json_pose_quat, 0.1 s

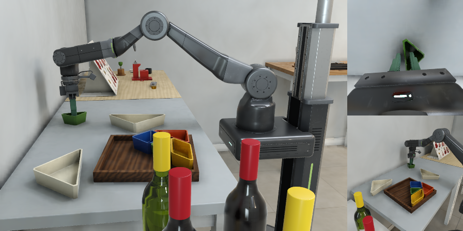R 768 -138 36, -3 10 -99, -21 97 11, 24. Base. Camera 533 1152 416, -12 -95 -30, -99 13 0
{"arm": {"position": [0.768, -0.138, 0.036], "rotation": [0.008, 0.107, -0.993, -0.054], "gripper": 0.024}, "base": [0.000, 0.000, 0.000]}

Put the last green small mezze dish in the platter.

{"arm": {"rotation": [0.005, 0.111, -0.992, -0.053], "gripper": 0.000}}
